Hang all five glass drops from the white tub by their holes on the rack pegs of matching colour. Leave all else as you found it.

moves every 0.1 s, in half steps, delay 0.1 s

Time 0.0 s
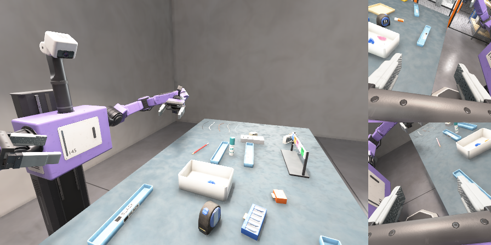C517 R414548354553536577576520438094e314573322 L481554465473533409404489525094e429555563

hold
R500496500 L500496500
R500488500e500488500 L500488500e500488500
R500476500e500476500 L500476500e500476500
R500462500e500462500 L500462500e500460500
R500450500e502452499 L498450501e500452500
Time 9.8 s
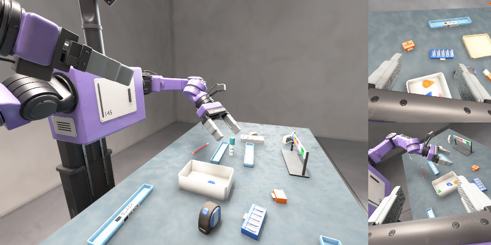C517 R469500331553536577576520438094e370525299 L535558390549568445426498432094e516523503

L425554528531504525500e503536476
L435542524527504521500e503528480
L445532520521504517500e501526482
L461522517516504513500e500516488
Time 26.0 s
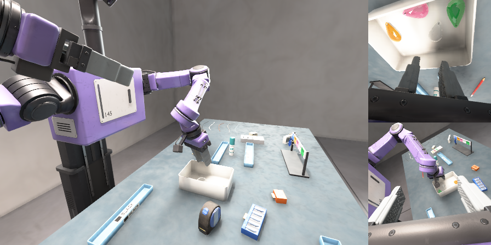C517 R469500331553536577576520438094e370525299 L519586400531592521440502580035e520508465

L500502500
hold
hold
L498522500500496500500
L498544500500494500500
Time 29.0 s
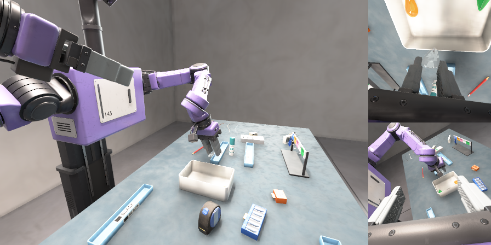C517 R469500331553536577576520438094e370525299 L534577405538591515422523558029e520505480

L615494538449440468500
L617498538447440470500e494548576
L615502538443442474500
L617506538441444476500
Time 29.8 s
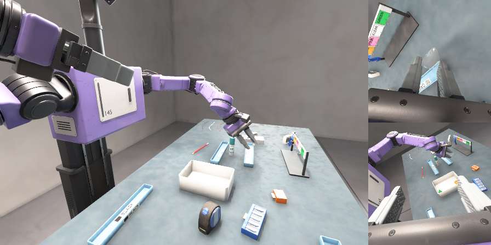C517 R469500332553536577576520438094e369525299 L575577419562578493425557467029e516521503

L615524532430452488500
L613532530428454490500
L611538526428456492500e486564504
L601544519428460494500
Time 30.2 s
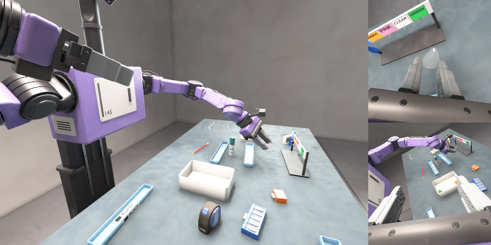C517 R469500332553536577576520438094e369525299 L595581424571568482444539427029e514530505

L588548513430464496500
L570548506440470496500
L552544498456480499500
L538534491474488499500
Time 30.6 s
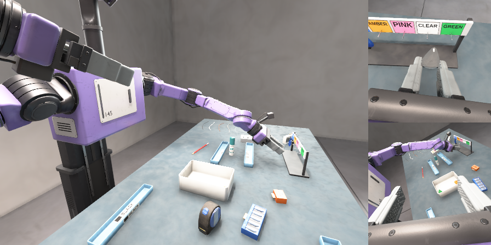C517 R470500332553536577576520438094e370525299 L610589427577557473463506407029e512540502

L528520489
L518510491
L510502492498500498500
hold
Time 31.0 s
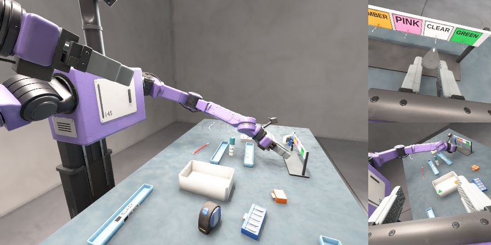C517 R470500331553536577576520438094e370525299 L615593426578555471466499406029e513542497

hold
L500500500
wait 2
L502500498
L504500496
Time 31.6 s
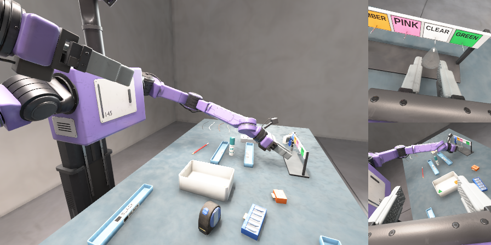C517 R469500331553536577576520438094e370525299 L616593425579554471466499406029e513543497

L506500496
L506500496
L508500496
L508500496
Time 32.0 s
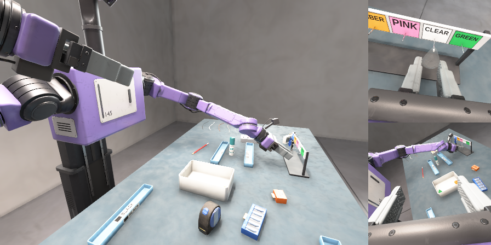C517 R469500331553536577576520438094e370525299 L617593424579554471466499406029e513543495

L508500498
L506500498
L504500498
hold
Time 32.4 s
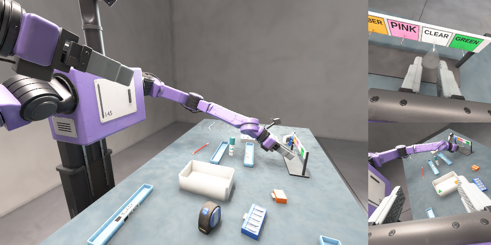C517 R469500332553536577576520438094e370525299 L618593424579554471466499406029e514542494

hold
hold
L504502500500500500505
L508502498
L510502496
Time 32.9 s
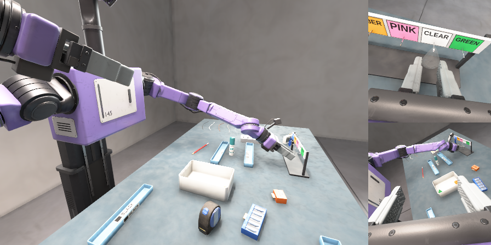C517 R469500332553536577576520438094e370525299 L619593424579554471466499406029e514543493

L508500496500500500510
L504500498500500500506
hold
hold
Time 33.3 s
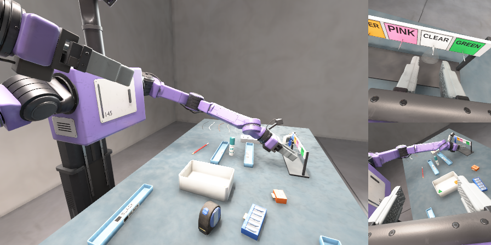C517 R469500331553536577576520438094e370525299 L620593423579554471466499406035e514542492

L496498502
L482494507
L464484511504502502500
L448464508512508504500
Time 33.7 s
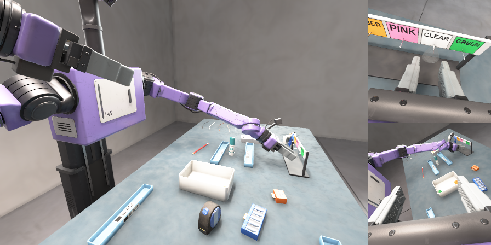C517 R470500331553536577576520438094e370525299 L617592424578555471466499406035e514542495

L438444500524514507500
L424434484536522509500e505448538
L411438471544530513465
L399450459548536516500
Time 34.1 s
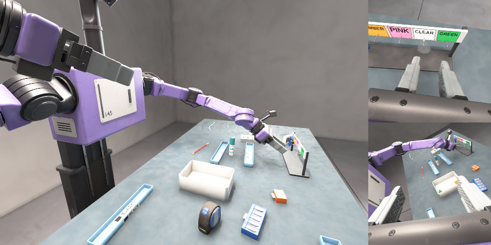C517 R469500332553536577576520438094e370525299 L605582423573563473455514412031e514534503

L394458452549538518500
L390470448549540518500
L390476444547542520500
L390484442545546519500
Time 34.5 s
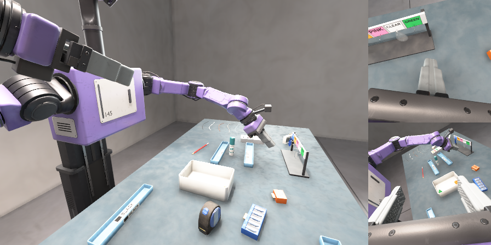C517 R469500332553536577576520438094e370525299 L586576414560577478434531431000e516525501

L390488440543546521500
L390494440541548521500e516470448
L390498438537548523500
L390504436535550523500
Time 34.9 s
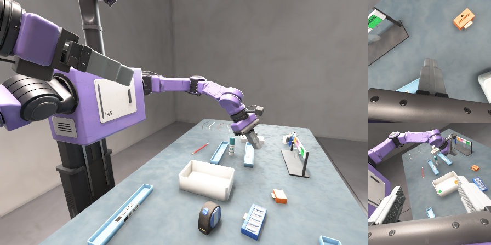C517 R469500331553536577576520438094e370525299 L567575404544588484415536462000e519519493

L392510436533552523500
L394516436531554525500
L398522439527554527500
L406530445525554527500
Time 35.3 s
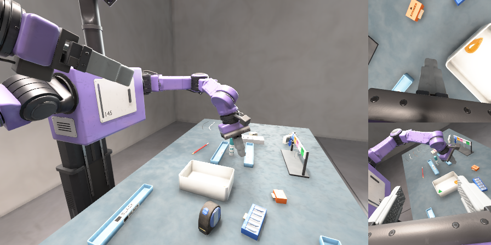C517 R469500331553536577576520438094e370525299 L549577392527596490404526497000e521515480

L420536451523554527500
L437540462519554527500
L453540472515550527500
L473538483511542522500
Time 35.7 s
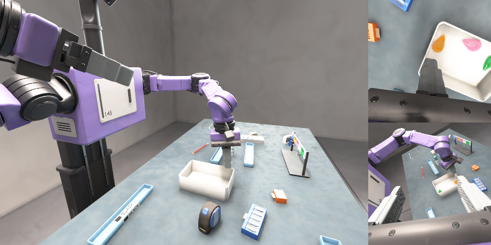C517 R469500331553536577576520438094e370525299 L536584385508600497405509531000e521516469

L484532491507534518500
L494520498504520510500
L498508500
hold
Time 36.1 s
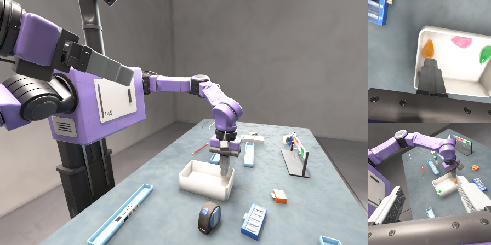C517 R469500331553536577576520438094e370525299 L534588384500600500411500545000e520518465

L500500500500500500500
hold
L500502500
L502518498
L504536496
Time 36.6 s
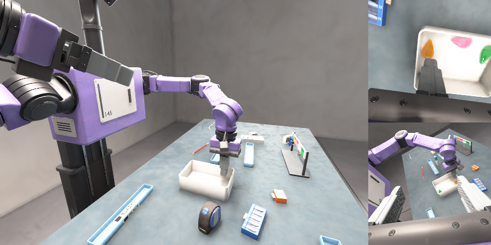C517 R469500331553536577576520438094e370525299 L535589384500600500411500545000e520518465

L504554496
L502558498
L500552500
L500542500
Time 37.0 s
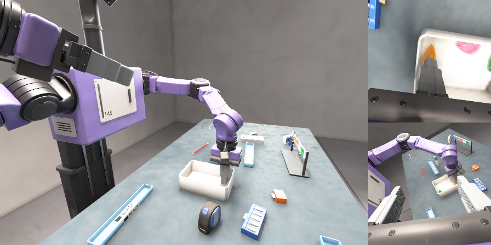C517 R469500331553536577576520438094e370525299 L535598383500600500411500545000e519523463

L500528500
L500518500
L500508500
L498504500
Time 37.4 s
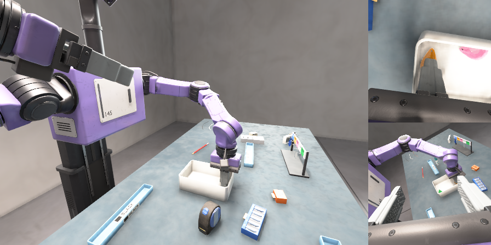C517 R469500332553536577576520438094e370525299 L535602383500600500411500545000e519525463

L492504504
L484504507
L478504509e501510518
L476504511e501510518
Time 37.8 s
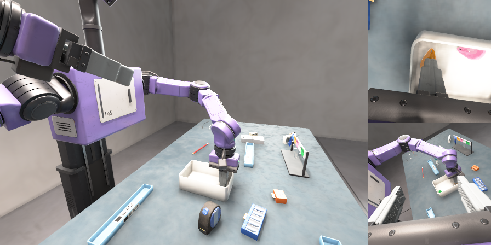C517 R469500331553536577576520438094e370525299 L533602384500600500411500546000e519525464

L476504511e501508516
L478504511
L484504507
L492502504
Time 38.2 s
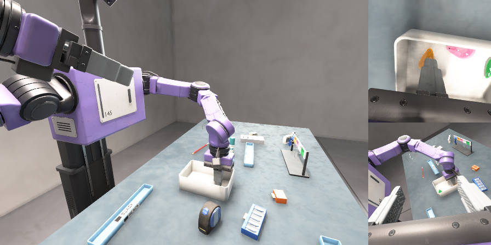C517 R469500332553536577576520438094e370525299 L529602385501600500411501545000e519526466

L498496502
L504492500502500500536
L508490504512500494500
L510490508524500489500
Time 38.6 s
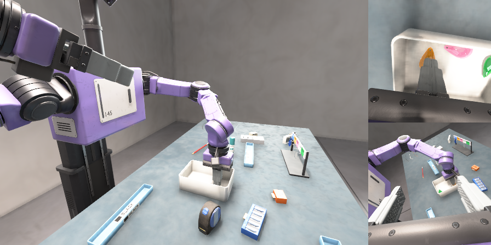C517 R469500332553536577576520438094e370525299 L530601386501600502411500545030e519525466

L508492512535500483500
L510492514537500481500
L508496510526500487500
hold
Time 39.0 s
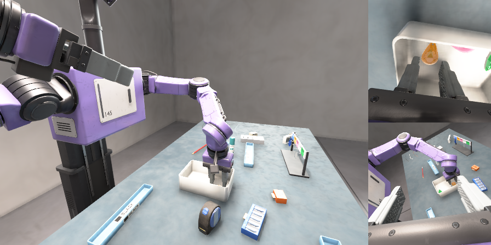C517 R469500331553536577576520438094e370525299 L531600388510597521411500545036e518520456

L502498502
hold
hold
L500500500510500494500
